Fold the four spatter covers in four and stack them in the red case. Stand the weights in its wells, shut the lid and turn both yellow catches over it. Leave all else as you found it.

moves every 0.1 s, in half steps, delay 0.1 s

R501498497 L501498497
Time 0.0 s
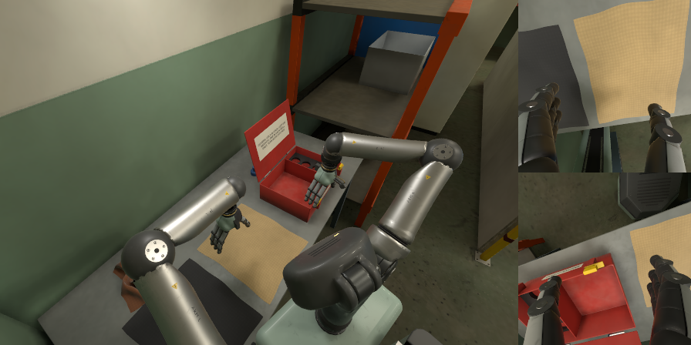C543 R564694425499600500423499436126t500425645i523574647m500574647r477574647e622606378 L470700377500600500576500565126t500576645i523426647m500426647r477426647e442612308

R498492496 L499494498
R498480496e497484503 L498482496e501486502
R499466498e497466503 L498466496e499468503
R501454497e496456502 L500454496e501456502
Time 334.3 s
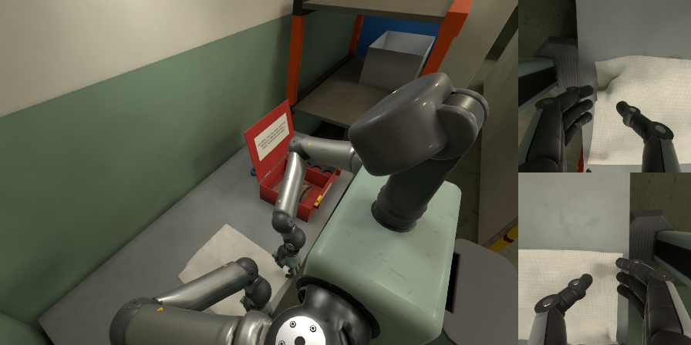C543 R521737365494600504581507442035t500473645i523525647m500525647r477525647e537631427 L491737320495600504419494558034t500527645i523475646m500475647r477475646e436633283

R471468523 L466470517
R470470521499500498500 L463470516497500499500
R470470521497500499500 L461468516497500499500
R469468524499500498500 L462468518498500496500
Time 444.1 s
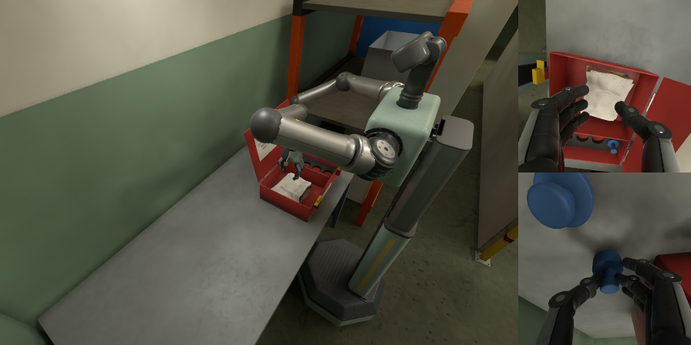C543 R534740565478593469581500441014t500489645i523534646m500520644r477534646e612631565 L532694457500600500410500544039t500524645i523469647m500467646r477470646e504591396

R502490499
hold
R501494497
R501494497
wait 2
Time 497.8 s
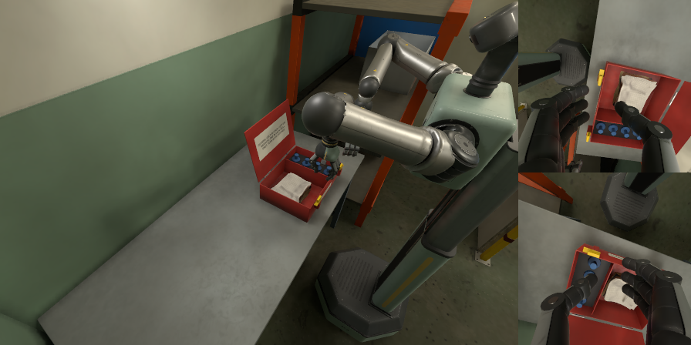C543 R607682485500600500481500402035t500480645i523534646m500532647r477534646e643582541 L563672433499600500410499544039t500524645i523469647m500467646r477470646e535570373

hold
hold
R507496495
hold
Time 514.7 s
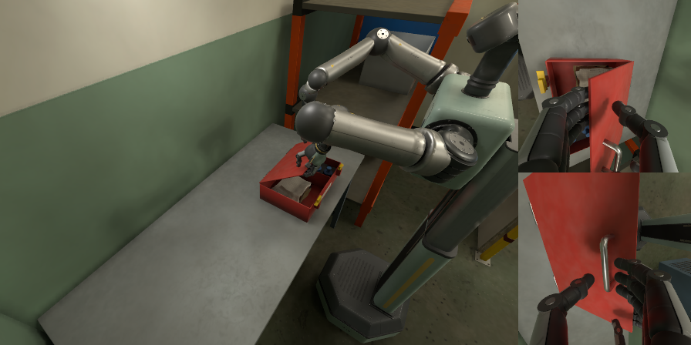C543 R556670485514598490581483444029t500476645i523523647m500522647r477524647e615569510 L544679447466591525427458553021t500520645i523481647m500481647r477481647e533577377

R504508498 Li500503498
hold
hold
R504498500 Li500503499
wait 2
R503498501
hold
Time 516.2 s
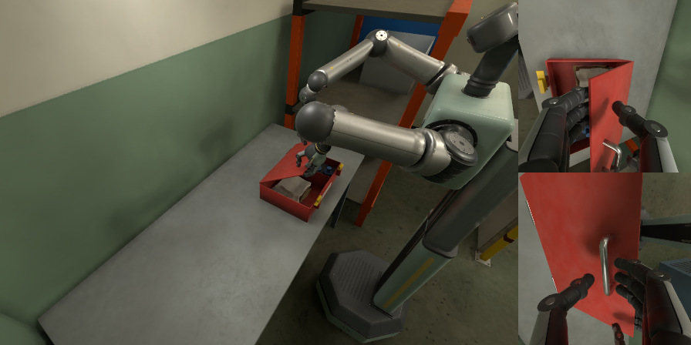C543 R556672485514598490581483444029t500476645i523523647m500522647r477524647e615570510 L544679447466591525427458553022t500520645i523481647m500481647r477481647e533577377

R506508498
R506510498
R506510498 Li500503499
R506510499
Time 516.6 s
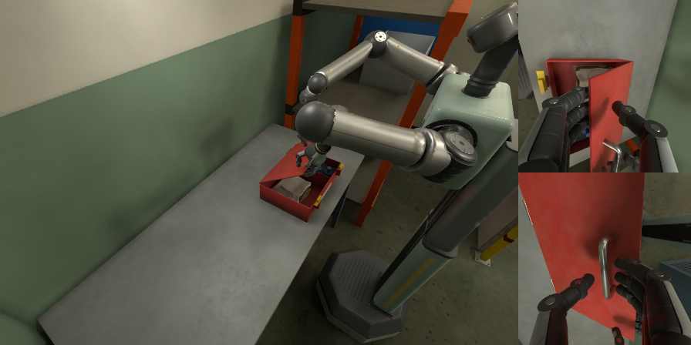C543 R557674484514598490581483444029t500476645i523523647m500522647r477524647e614571511 L544679447466591525427458553022t500520645i523481647m500481647r477481647e533577377

R506508499
R506508498
R504506498
R504506498
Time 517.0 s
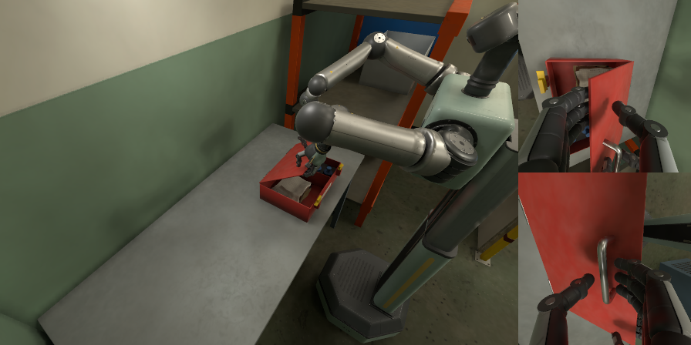C543 R557676484514598490581483444029t500476645i523523647m500522647r477524647e614573511 L544679447466591525427458553022t500520645i523481647m500481647r477481647e533577377

hold
R504500500
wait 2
Rt500502500i500498500m500498500r500498500
Rt500505500i500494500m500494500r500495500 Li500503498m500502499
Rt500505500r500495500
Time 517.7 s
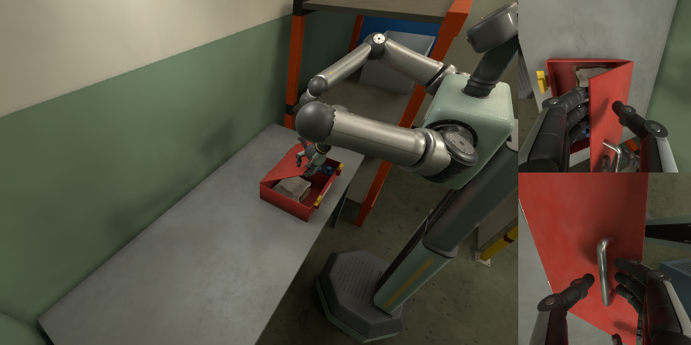C543 R558677484514598490581483444028t500476645i523522647m500522647r477523647e614573511 L544679447466591525427458553022t500520645i523481647m500481647r477481647e533577377

Rt500505500i500494500m500494500r500495500
Rt500505500i500494500m500494500r500495500
Rt500505500i500494500m500494500r500495500 Li500503499m500502500
Rt500505500i500494500m500494500r500495500
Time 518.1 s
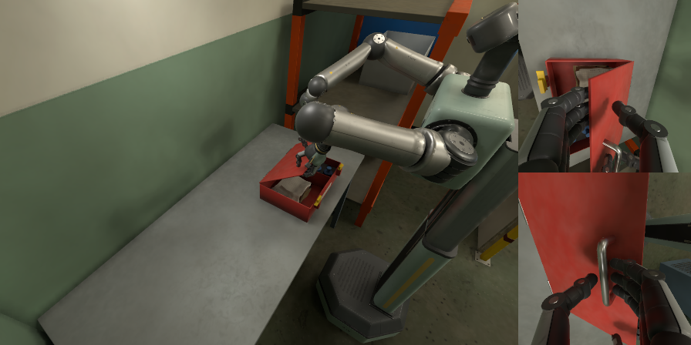C543 R557677484514598490581483444015t500482645i523515647m500515647r477517647e614573511 L544679447466591525427458553021t500520645i523481646m500481646r477481647e533577377

Rt500505500i500494500m500494500r500495500
Rt500505500i500494500m500494500r500495500
Rt500505500i500494500m500494500r500495500
Rt500505500i500498499m500498499r500495500 Li500503500
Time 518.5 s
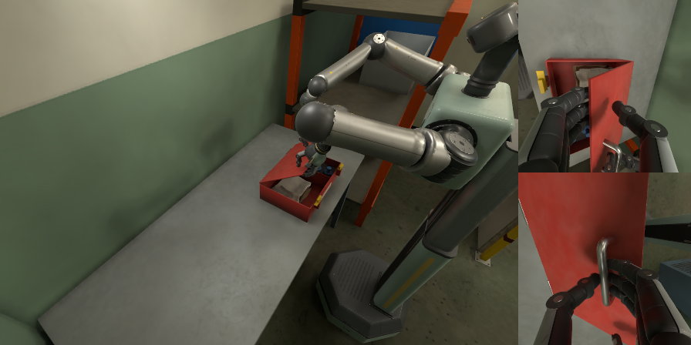C543 R558677484514598490581483444005t500487645i523509648m500509648r477511647e614573511 L544679447466591525427458553021t500520645i523481646m500482647r477481647e533577377

Rt500500499r500495500
Ri500500499r500495500
Rt500506497i500494498m500494498r500498498
Rt500512495i500491497m500491497r500497497 Lm500501500
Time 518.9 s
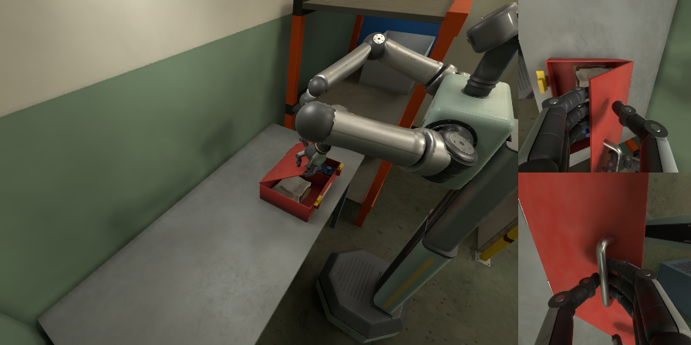C543 R558677484514598490581483444003t500487645i523509647m500508647r477507647e614573511 L544679447466591525427458553021t500520645i523482647m500482647r477481647e533577377

Rt500517493i500489496m500490496r500495497
Ri500492497m500492497 Lm500499500
hold
Rt500513494m500493497 Li500501500
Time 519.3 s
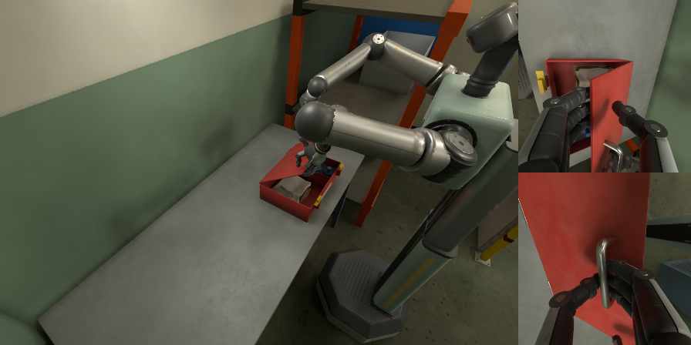C543 R557678484514598490581483443000t500491644i523505646m500505646r477505645e614573511 L544679448466591525427458553020t500520645i523483646m500482647r477481647e533577377

Ri500493497r500496498 Li500500499
hold
Li500499500
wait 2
L509496496t500502500i500497501m500497500r500498500
L512492493t500505500i500494500m500494500r500495500
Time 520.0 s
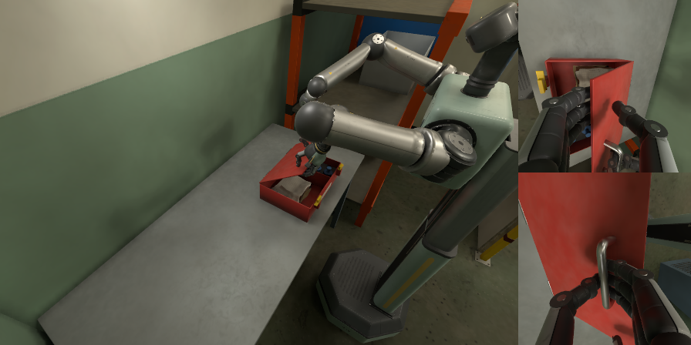C543 R557678484514598490581483443000t500491644i523504646m500504646r477505645e614573511 L544679448466591525427458553021t500520645i523482646m500482647r477481647e533577377

L518488490497500499500
Rm500493497 L521488487
L522486486497500499500
L524482485498500496500
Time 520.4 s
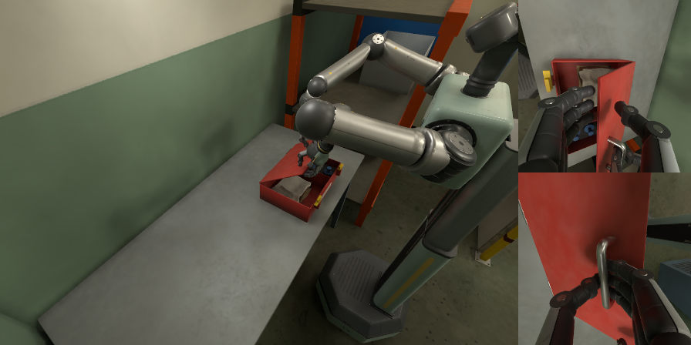C543 R557678484514598490581483443000t500491644i523504646m500504646r477505645e614573511 L547677445467591524426459554031t500525645i523477646m500476647r477477647e534575377

Rr500497499 L524482485495500493500
L522482486494500492500
Ri500494498 L522482486494500492500
Rm500492497 L521484487495500493500
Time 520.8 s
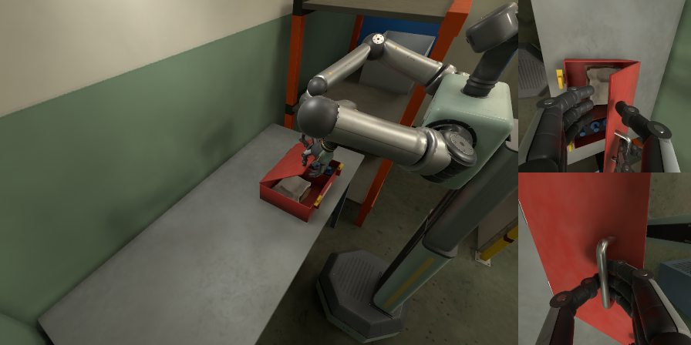C543 R557678484514598490581483443000t500491644i523504646m500504646r477505645e614573511 L551673442471593521424465555032t500525645i523476646m500476647r477476647e535572374

L518488490496500495500
L513490495497500497500
L509494496
L506496498497500499500
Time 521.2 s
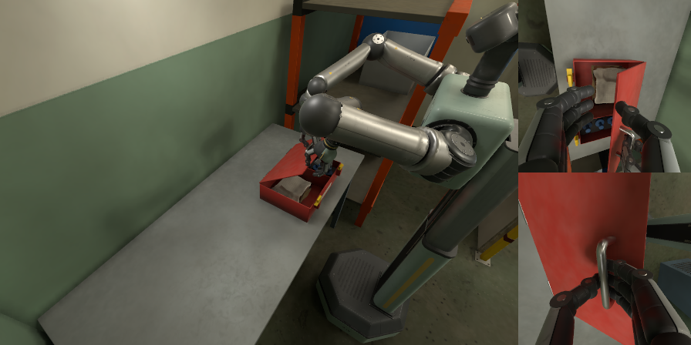C543 R557678484514598490581483443000t500491644i523504646m500504646r477505645e614573511 L554671440475595519423469556032t500525645i523476646m500476647r477476647e535570374

hold
hold
R509498496501500502500 L507498497
R512502493t500511495i500495498r500498499 L508500494499500498500
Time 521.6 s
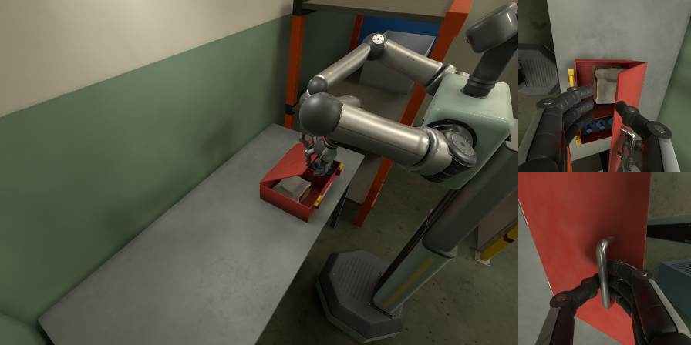C543 R557678484514598490581483443000t500491644i523504646m500504646r477505645e614573512 L554671440475595518423470556032t500525645i523476646m500476647r477476647e535570374

R516506491502500504500t500510495i500496498m500494497r500499499 L512500493498500494500
R518510490502500506500m500495497 L513498490496500495500
R521512487504500505500t500509496r500499500 L514498487496500495500e500496496
R522514486504500505500 L516502487495500493500e499498492
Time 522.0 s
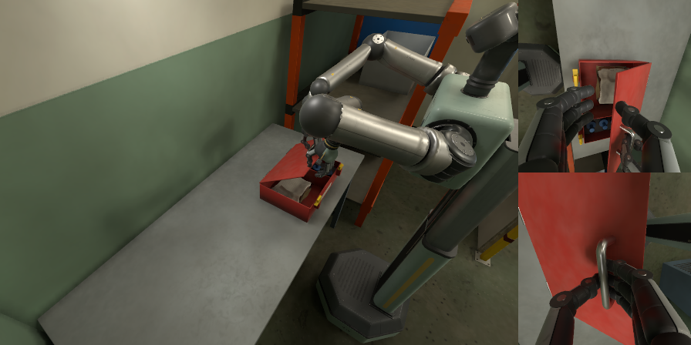C543 R560681483511599491581486443000t500491644i523504646m500504646r477505645e615574514 L556671438478596516422473557032t500525645i523476646m500476647r477476647e535570373

R521516487502500506500m500495498 L516506487495500493500
R521516487502500506500 L517512484495500493500
R521516487504500505500 L519514483495500493500
R521518487504500505500i500497499 L520514485495500493500
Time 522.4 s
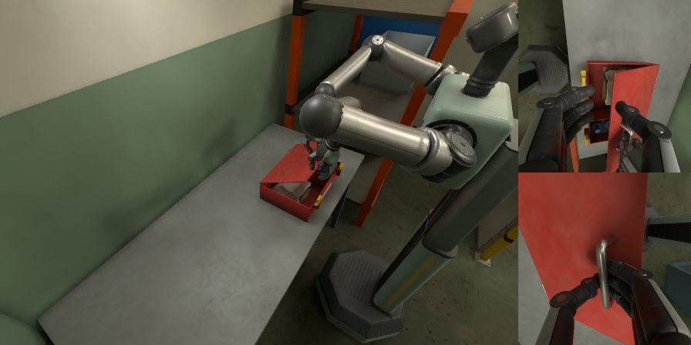C543 R563685480508600494581490442000t500491644i523504646m500504646r477505646e616576516 L559673435483598512421479558032t500525645i523476646m500476647r477476647e535571372

R521518487502500506500e498506501 L516514487495500493500
R519518488502498506500 L514518487494500492500
R519518488504498505500 L513520490494500492500
R519518488504500505500 L513520490495500493500
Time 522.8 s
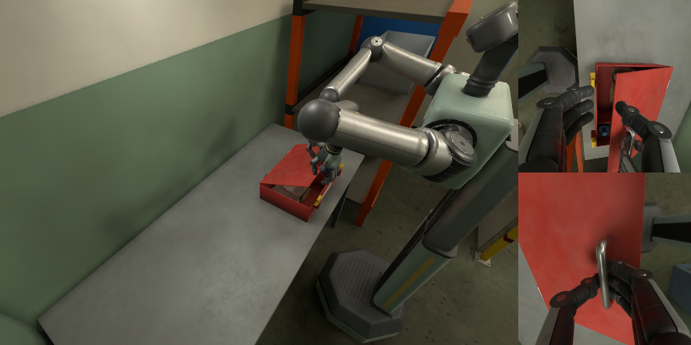C543 R566690478504600497582494442000t500491644i523504647m500504646r477505646e615578516 L562677432489599508420487558032t500525645i523476646m500476647r477476647e534574372

R519520488502500506500 L511522491496500495500
R517520488502500506500 L508524492496500495500
R517522488504500505500 L508524494496500495500
R517520488504500505500 L507524495498500494500
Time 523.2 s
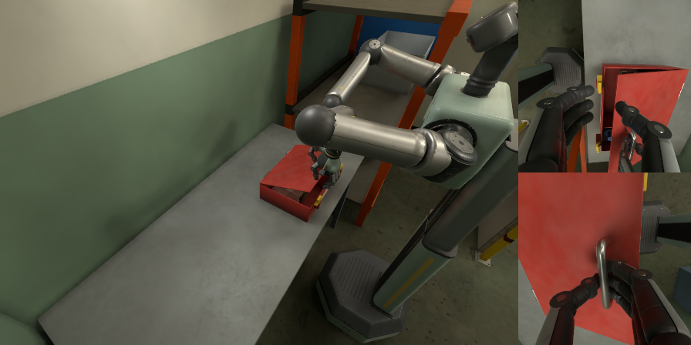C543 R568695477501600499581498442000t500491644i523504647m500504646r477505646e615580517 L563682431493600505420491559032t500525645i523476646m500476647r477476647e533577373

R515520489504498505500 L505526496498500496500
R515520489502498506500 L505526496498500496500
R513518490502500506500 L504526498497500497500
R513518490502500506500 L504526498497500497500e498514512
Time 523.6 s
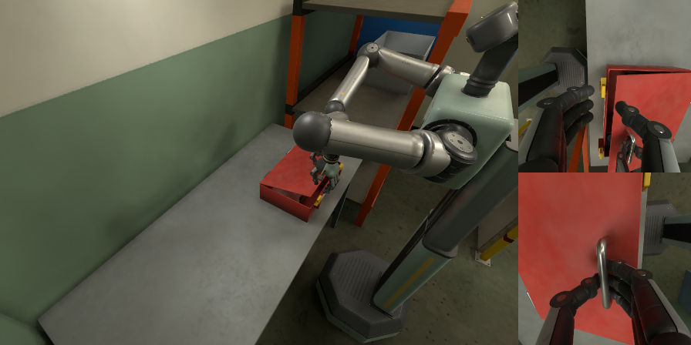C543 R570701475497600502582504442000t500491644i523504647m500504646r477505646e614584516 L563689430497600503419496559032t500525645i523476646m500476647r477476647e532583374

R513518490503500503500 L503526501
R512518493503500503500 L503524501499500498500
R512518493502500506500 L504526498
R512520493502500506500 L504526498499500498500
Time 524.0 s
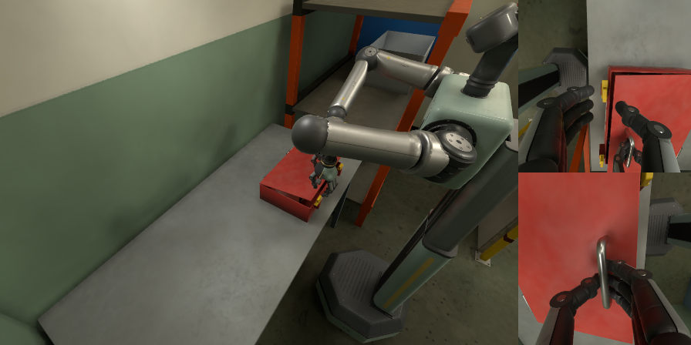C543 R572706474494600504581507442000t500491644i523504647m500504646r477505646e613587516 L563695430499600501419498559032t500525645i523476646m500476647r477476647e531587376

R512518493503500503500 L504524500
R510516493503498503500e491508489 L503522501
R508512494 L502518499500500500500
R508508494501500502500 L504512498
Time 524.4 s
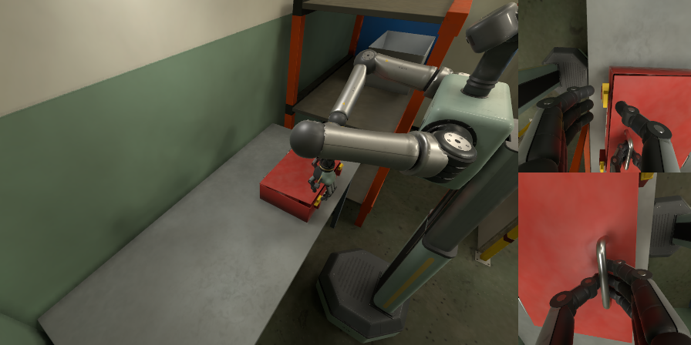C543 R573711474491599506581511443000t500491644i523504647m500504646r477505646e612590514 L563701430500600500419499559032t500525645i523476646m500476647r477476647e531590377

L504504498500500500500
L504500500
hold
hold
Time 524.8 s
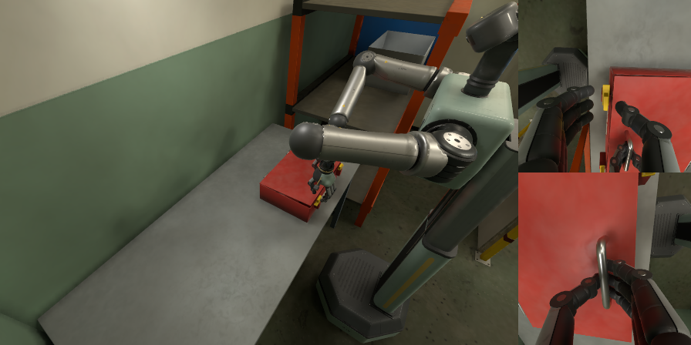C543 R573712474491599507581511442000t500491644i523504647m500504646r477505646e611590514 L563702430500600500419500559032t500525645i523476646m500476647r477476647e531591377

hold
R507498495i500496498
R507500495
R507502495
Ri500497498
R505500496
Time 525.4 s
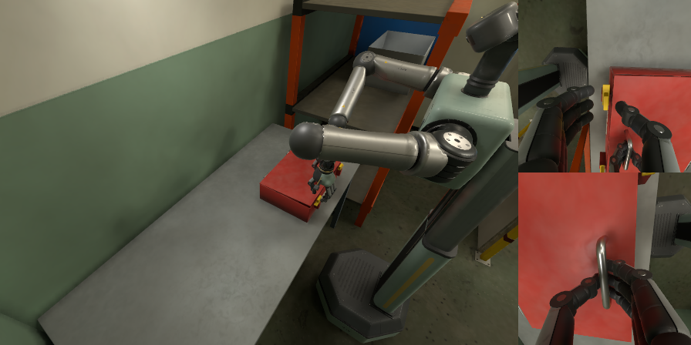C543 R573713473491599507581511442000t500491644i523503646m500504646r477505646e611591514 L563702430500600500419500559032t500525645i523476646m500476647r477476647e531591377

R505502496
R505502496i500497499
R505502496r500498499e502510506
Re503520507 L502498499
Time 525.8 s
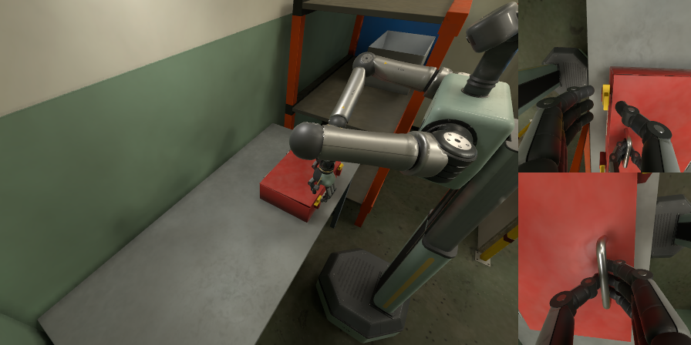C543 R573714473491599507581511443000t500491644i523503646m500504646r477505646e611592514 L564702430500600500419500559032t500525645i523476646m500476647r477476647e531591377

R506502498
R506502498e502514504
R503502497m500494498e502514504
R503502497r500498499e501508502
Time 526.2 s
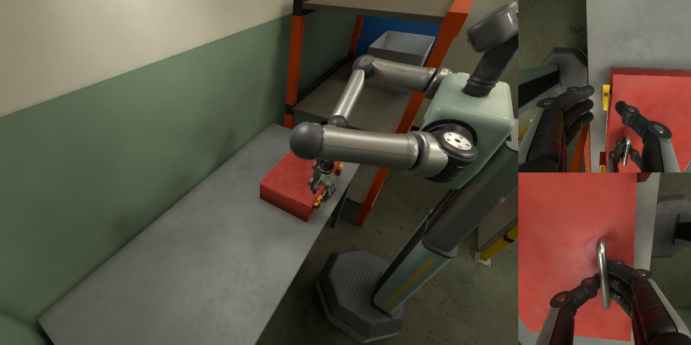C543 R573715473491599507581511442000t500491644i523503646m500504646r477504645e612596516 L563702430500600500419500559032t500525645i523476646m500476647r477476647e531591377

R504502498
R504500498
R504500498
R504502498r500498499
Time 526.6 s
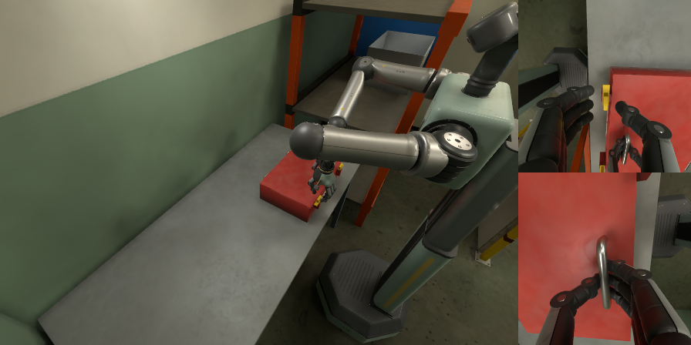C543 R573716473491599507581511443000t500491644i523503646m500504647r477504645e612596515 L563702430500600500419500559032t500525645i523476646m500476647r477476647e531591377

R504500498t500509496r500498499
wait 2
Rt500505498i500499500m500497499
Rt500499500i500500501m500499500r500501500
Ri500501500m500501500
Rt500499500
Ri500502499m500501499r500502500
